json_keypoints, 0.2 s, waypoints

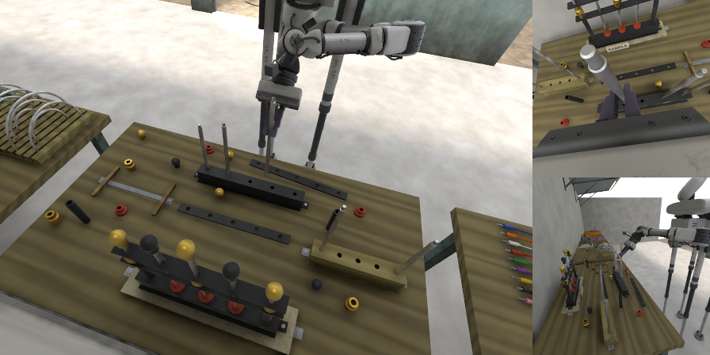R 735 40 1092, 71 0 -70, 1 -100 0, 12. Base. Camera 1247 164 1556, -61 -15 -78, -30 95 5
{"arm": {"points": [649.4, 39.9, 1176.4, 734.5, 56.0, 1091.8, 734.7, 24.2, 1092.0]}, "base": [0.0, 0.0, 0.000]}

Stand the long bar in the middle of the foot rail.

{"arm": {"points": [651.1, 32.1, 1175.3, 736.3, 42.2, 1090.8, 736.4, 22.2, 1090.9]}, "base": [0.0, 0.2, 0.000]}
